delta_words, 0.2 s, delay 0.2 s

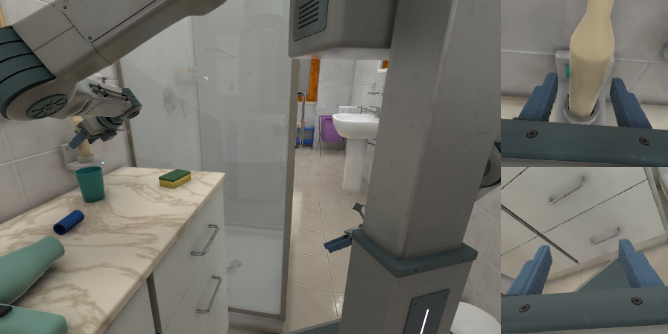R 264 521 706, -92 38 -6, 14 48 87, 70. L -523 169 756, -81 56 17, 20 -1 98, 55. Camera 1183, 0 32 95, 100 0 0

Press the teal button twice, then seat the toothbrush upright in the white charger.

R right 0 tipaway 0 L right 43 up 9 near 9
